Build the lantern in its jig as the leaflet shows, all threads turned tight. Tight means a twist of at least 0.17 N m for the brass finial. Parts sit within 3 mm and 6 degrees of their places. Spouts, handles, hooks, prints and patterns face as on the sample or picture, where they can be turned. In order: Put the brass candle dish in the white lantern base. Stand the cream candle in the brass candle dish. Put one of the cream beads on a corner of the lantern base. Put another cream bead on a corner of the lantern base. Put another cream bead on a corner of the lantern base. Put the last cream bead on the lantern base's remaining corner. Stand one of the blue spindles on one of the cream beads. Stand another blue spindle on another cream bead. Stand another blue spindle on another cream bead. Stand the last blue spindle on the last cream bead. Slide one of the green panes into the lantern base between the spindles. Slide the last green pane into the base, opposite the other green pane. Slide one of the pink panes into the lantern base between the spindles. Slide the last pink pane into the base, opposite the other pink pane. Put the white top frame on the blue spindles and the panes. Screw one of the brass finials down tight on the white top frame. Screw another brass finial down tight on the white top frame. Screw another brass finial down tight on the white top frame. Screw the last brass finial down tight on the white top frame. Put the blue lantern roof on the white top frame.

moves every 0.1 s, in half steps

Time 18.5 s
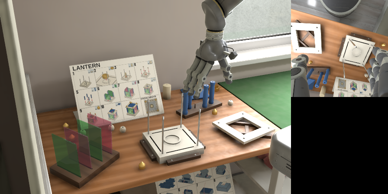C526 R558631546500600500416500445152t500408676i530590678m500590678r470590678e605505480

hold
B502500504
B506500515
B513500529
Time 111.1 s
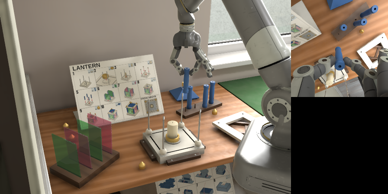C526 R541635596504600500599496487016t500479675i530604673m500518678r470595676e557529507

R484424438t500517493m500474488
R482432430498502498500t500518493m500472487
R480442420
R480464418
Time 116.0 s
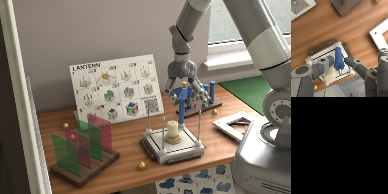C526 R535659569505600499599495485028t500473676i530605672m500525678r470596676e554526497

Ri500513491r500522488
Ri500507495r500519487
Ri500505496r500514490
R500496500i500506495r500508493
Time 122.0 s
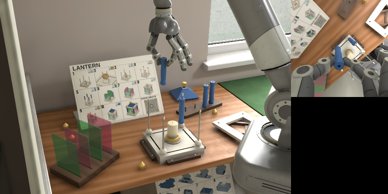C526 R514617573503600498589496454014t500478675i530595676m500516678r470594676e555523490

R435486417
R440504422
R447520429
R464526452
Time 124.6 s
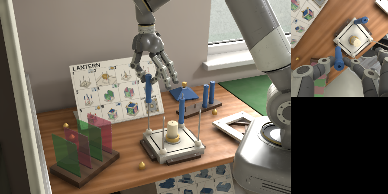C526 R501629555504600497588495453014t500479675i530595676m500516678r470594676e552523483

R502562500
R500580502
R500586500
R502590500
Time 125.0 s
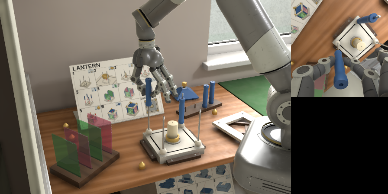C526 R501642555504600496588495453014t500479675i530595676m500516678r470594676e546527485

R500584500
R500560498
R502544498
R502528500
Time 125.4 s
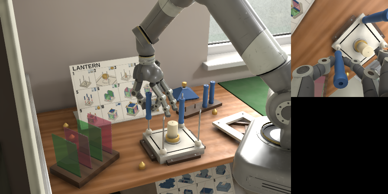C526 R501658555504600496588494453014t500479675i530595676m500516678r470594676e541531488

R500516500
R500506500
hold
hold
R502502500500504500500
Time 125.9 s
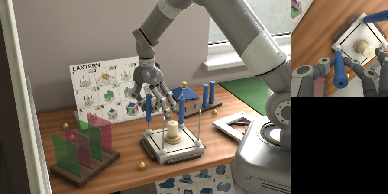C526 R501659555504600496588495453014t500479675i530595676m500516678r470594676e540532489

R502502502500508500500
R502504502500516500500
R502508500500524500500
R502512498500534500500
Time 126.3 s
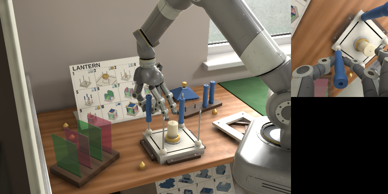C526 R501660555504600496583495445014t500479675i530595676m500516678r470594676e539533489

R500514498500540500500
R500514498500544500500
R502514498500546500500
R502516498502542500500e489508498
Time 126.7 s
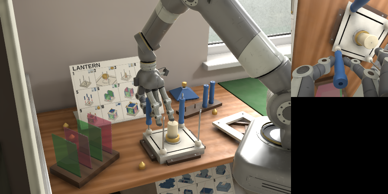C526 R501663555502600495559494419014t500479675i530595676m500516678r470594676e535535487

R500516498502534500500
R502516500500524500500
R500516500500516500500
R500514500500508500500
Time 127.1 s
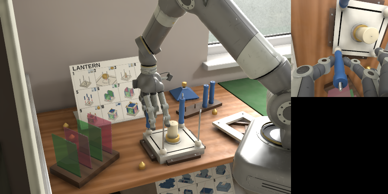C526 R501667555501600495541495409014t500479675i530595676m500516678r470594676e533537487

R500512498
R500512498
R502512500
hold
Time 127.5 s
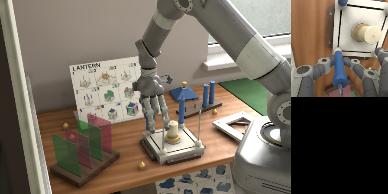C526 R501669555501600495540495409014t500478675i530595676m500516678r470594676e532538488

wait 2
Rt500513495m500478490
R500500498t500504499m500492498
Rt500499500m500501500
R500502500t500498500m500502500
Rt500497500m500503500
Rt500496500m500504500
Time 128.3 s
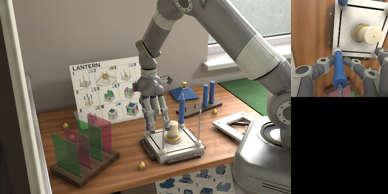C526 R502670555501600495541495409019t500476675i530595676m500518678r470594676e532539488

Rt500486500i500514492m500515500r500514493
Ri500519489m500515500r500517491
Rt500492501i500520488r500521488
Ri500517488r500515490
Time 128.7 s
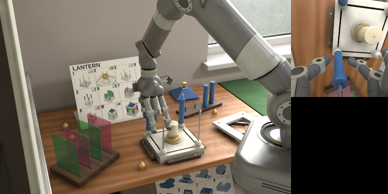C526 R501670555501600495541495409045t500464675i530612667m500532678r470610668e532539488

R500498500i500512491r500512492
R500488500i500508493r500509493
R500474500r500506495
R500450500i500502498
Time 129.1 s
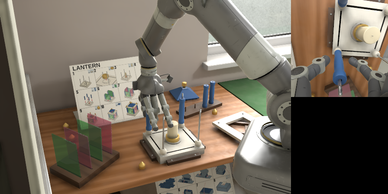C526 R502667555501600495541495409047t500464676i530623658m500534678r470622659e533537487

R500430500r500503497
R500418502r500504496
R505414505r500505496
R523420524500496498500
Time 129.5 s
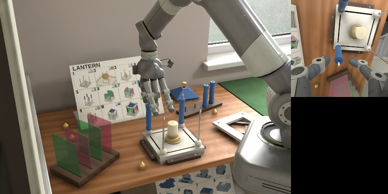C526 R502652555501600495541495409047t500464676i530625657m500534678r470621660e540530483

R543430545500490498500r500503497
R559450562498486500500
R569468570498486500500
R569480574500484500500
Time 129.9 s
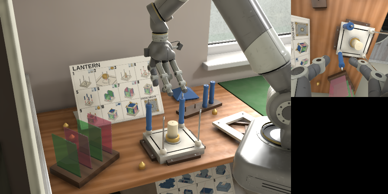C526 R514638567501600495549495413047t500464676i530625657m500534678r470625657e546527488

R571486574502484500500
R573494573502484500500
R573500573500484498500
R571504574500484498500e517516556
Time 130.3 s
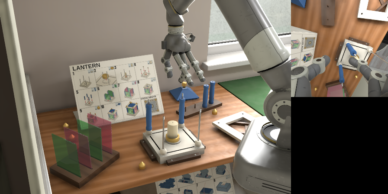C526 R528636582502600495558495419047t500464676i530625657m500534678r470625657e549530498

R571508574502484500500
R573512573502484502500
R571518574502484502500
R569524572502484500500
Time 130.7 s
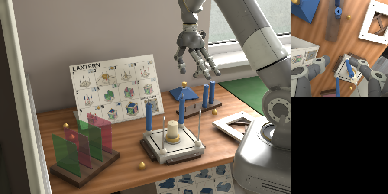C526 R546639600503600496569495428047t500464676i530625657m500534678r470625657e553534511

R571528570502484500500
R568536568502486500500
R566546565502488500500
R551554553500488500500
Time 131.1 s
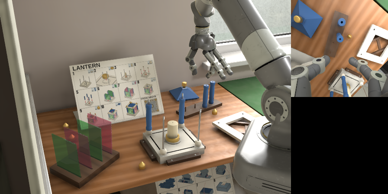C526 R559645613504600496576495436047t500464676i530625657m500534678r470625657e558543525

R538558539502490500500
R521546522
R507530507
R500514500
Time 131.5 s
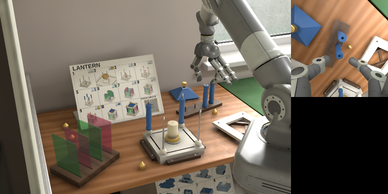C526 R566657621504600497580495440047t500464676i530625657m500534678r470625657e559550532

hold
hold
hold
R502508500t500506500m500494500
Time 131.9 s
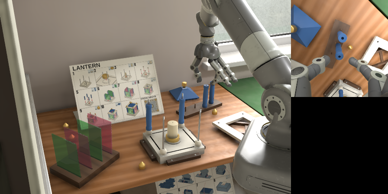C526 R566658621504600497580495440047t500464676i530625657m500534678r470625657e559550532

R502520502
R504534501500500502500t500506500
R504540499t500506500m500494500
R504534499t500506500m500494500
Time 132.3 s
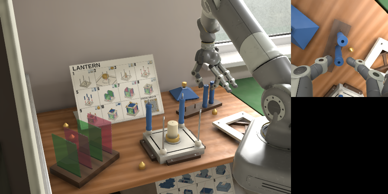C526 R567665621503600497580496440033t500471676i530625657m500527678r470625657e559552534

R500524500t500506500m500494500
R500512500t500506500m500494500
Rt500506500m500494500
R500498500t500506500m500494500
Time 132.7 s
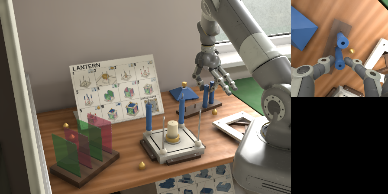C526 R567668621503600497580496440021t500477676i530625657m500521678r470625657e559554535

Rt500506500m500494500
Rt500507498i500497502m500489496r500497502
Rt500513494i500493506m500479490r500493506
Rt500518491i500493506m500470485r500493506
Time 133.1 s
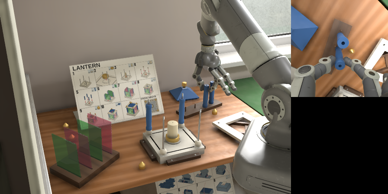C526 R567667621503600497580496440015t500479676i530621660m500518678r470621660e559554535

Ri500492506r500492506
R500498500t500519492i500492506m500471487r500492506
R500488500i500492506m500471486r500492506
R500474500i500492505r500492505
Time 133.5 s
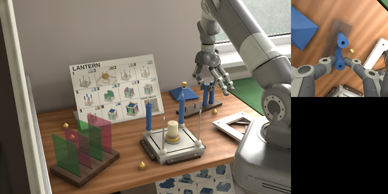C526 R567666621503600497580496440015t500480675i530612667m500518678r470612667e559553535

R500458498i500492505r500492505
R499448496i500492505r500492505
R497434482i500492505r500492505
R493424465i500492504r500492504e508448458
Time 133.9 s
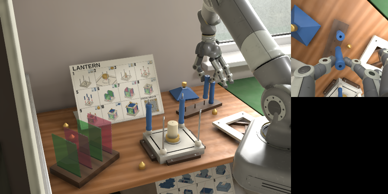C526 R567653618503600498580496440015t500480675i530602673m500518678r470602673e560547530

R487422443i500493503r500493503e507438442
R482426430e505434430
R480432420i500496502r500496502
R481434414498502498500
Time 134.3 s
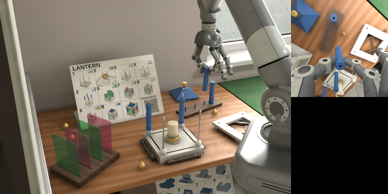C526 R563637603503600498580497440015t500480675i530596676m500518678r470596676e561533515

R480440410
R478444410
R478450409
R479454404
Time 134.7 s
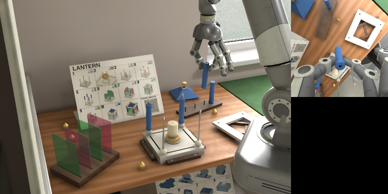C526 R558626583503600498579496439015t500480675i530594677m500518678r470594676e567520496

R479458402
R477460401
R477466401496502499500
R478474398
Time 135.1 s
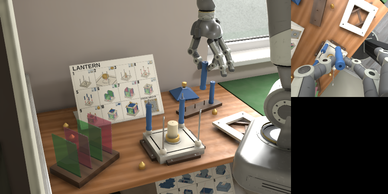C526 R554618561503600497579496438015t500480675i530594677m500518678r470594676e580512479

R476484397
R476492397
R477508405
R480522420
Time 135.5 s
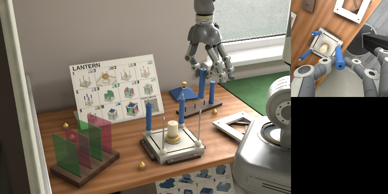C526 R549617540504600497579496438015t500480675i530594677m500518678r470594676e598510468

R488526447
R493522475
R498514492
hold
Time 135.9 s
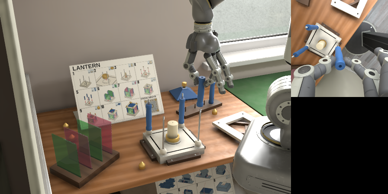C526 R548622535504600497579495438015t500480675i530594677m500518678r470594676e600510467

hold
hold
R500504500
R500510500498500500500
R502512502498502498500
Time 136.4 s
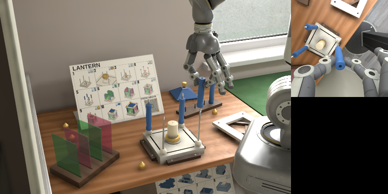C526 R548623535504600496579495438015t500480675i530594677m500518678r470594676e599510467

R502512502498500498500
R502514500
R502514500
R500510500
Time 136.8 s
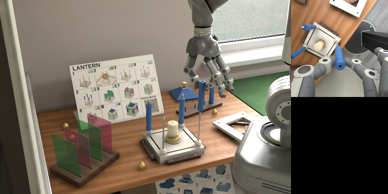C526 R548626535504600495579493439015t500480675i530594677m500518678r470594676e597510468

R498506500
R500504500
hold
hold
